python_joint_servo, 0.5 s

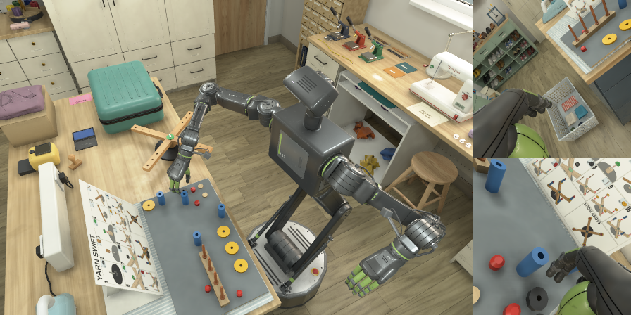R joints 77 70 -84 117 66 -54 30, 467 -259 61, -1 -1 -100, 92 39 -1, 52, tips 15 13 125, 24 80 126, 6 81 125, -10 40 66, -21 39 60. L joints 126 129 -81 127 101 -97 -9, 200 474 206, 0 1 -100, -98 17 0, 96, tips 15 12 123, 21 -106 124, 4 -106 125, -13 -107 122, -28 -104 102. Torso joints 454. Base. Camera 752 596 1150, -38 -58 -72, -83 55 0
right.servo_j([1.352, 1.225, -1.475, 2.041, 1.150, -0.940, 0.524])
right.gripper.move(0.052)
right.move_thumb(0.015, 0.013, 0.125)
right.move_index(0.024, 0.080, 0.126)
right.move_middle(0.006, 0.081, 0.125)
right.move_ring(-0.010, 0.040, 0.066)
right.move_little(-0.021, 0.039, 0.060)
left.servo_j([2.206, 2.248, -1.411, 2.217, 1.769, -1.699, -0.156])
left.gripper.move(0.096)
left.move_thumb(0.015, 0.012, 0.123)
left.move_index(0.021, -0.106, 0.124)
left.move_middle(0.004, -0.106, 0.125)
left.move_ring(-0.013, -0.107, 0.122)
left.move_little(-0.028, -0.104, 0.102)
torso.move(0.454)
base.move(0.000, 0.000, 0.000)

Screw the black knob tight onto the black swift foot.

right.servo_j([1.302, 1.221, -1.491, 2.028, 1.098, -0.891, 0.539])
right.move_thumb(0.015, 0.014, 0.125)
right.move_ring(-0.011, 0.041, 0.066)
right.move_little(-0.021, 0.039, 0.059)
